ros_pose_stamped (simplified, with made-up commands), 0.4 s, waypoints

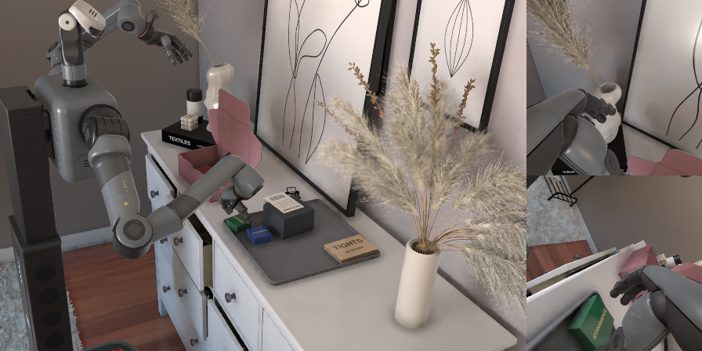R 462 -295 1017, 38 14 -91, -19 98 7, 74, tips 17 2 124, 28 92 125, 6 92 124, -17 92 121. L 515 220 1366, 39 -50 -78, -75 -66 4, 96, tips 17 13 122, 29 -106 123, 6 -107 125, -18 -107 121. Base. Camera -302 -1630 1922, 48 75 -45, 85 -53 3
right_pose: {position: {x: 0.4619, y: -0.2947, z: 1.0167}, orientation: {x: -0.085, y: 0.974, z: 0.055, w: 0.202}}
right_gripper: {position: 0.0737}
right_thumb: {thumb_x: 0.0169, thumb_y: 0.0020, thumb_z: 0.1240}
right_index: {index_x: 0.0277, index_y: 0.0921, index_z: 0.1249}
right_middle: {middle_x: 0.0056, middle_y: 0.0923, middle_z: 0.1243}
right_ring: {ring_x: -0.0166, ring_y: 0.0920, ring_z: 0.1208}
left_pose: {position: {x: 0.5155, y: 0.2200, z: 1.3663}, orientation: {x: 0.861, y: -0.383, z: 0.296, w: 0.158}}
left_gripper: {position: 0.0960}
left_thumb: {thumb_x: 0.0169, thumb_y: 0.0128, thumb_z: 0.1219}
left_index: {index_x: 0.0291, index_y: -0.1062, index_z: 0.1234}
left_middle: {middle_x: 0.0056, middle_y: -0.1071, middle_z: 0.1245}
left_ring: {ring_x: -0.0180, ring_y: -0.1070, ring_z: 0.1210}
base: {forward: 0.0000, left: 0.0000, turn_left: 0.000}

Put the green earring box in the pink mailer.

right_pose: {position: {x: 0.4659, y: -0.2938, z: 0.9951}, orientation: {x: -0.087, y: 0.974, z: 0.052, w: 0.201}}
right_gripper: {position: 0.0729}
right_thumb: {thumb_x: 0.0168, thumb_y: 0.0022, thumb_z: 0.1240}
right_index: {index_x: 0.0277, index_y: 0.0910, index_z: 0.1249}
right_middle: {middle_x: 0.0056, middle_y: 0.0911, middle_z: 0.1243}
right_ring: {ring_x: -0.0168, ring_y: 0.0917, ring_z: 0.1208}
left_pose: {position: {x: 0.5153, y: 0.2200, z: 1.3664}, orientation: {x: 0.861, y: -0.383, z: 0.296, w: 0.158}}
